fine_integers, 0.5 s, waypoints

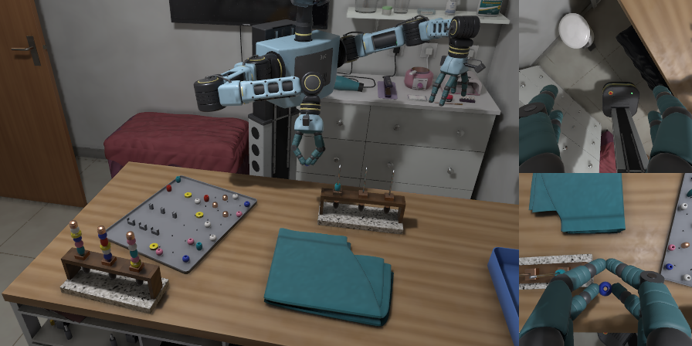R 457 -354 1039, 31 -33 -89, -78 -62 -4, 0, tips 19 -6 131, 19 7 130, -19 15 131, -19 -15 131. L 562 184 1139, 0 0 -100, 0 -100 0, 112, tips 19 66 131, 19 -66 131, -19 -66 131, -19 66 131. Base. Camera 1225 -1138 1657, -67 53 -52, 62 78 0
45690,-35429,103886,26120,-12829,6452,0,1857,-603,13057,1857,721,13047,-1857,1486,13140,-1857,-1539,13125,56186,18444,113945,-31391,-20,15,11170,1856,6611,13104,1857,-6609,13103,-1857,-6609,13104,-1857,6615,13101,0,0,0

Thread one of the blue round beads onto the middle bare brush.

58224,-26473,108026,28200,-5468,9938,0,1857,-409,12986,1857,361,12910,-1857,836,12927,-1857,-970,12933,56187,18482,113940,-31408,-20,11,11170,1856,6611,13104,1857,-6609,13103,-1857,-6609,13104,-1857,6615,13101,14,0,3
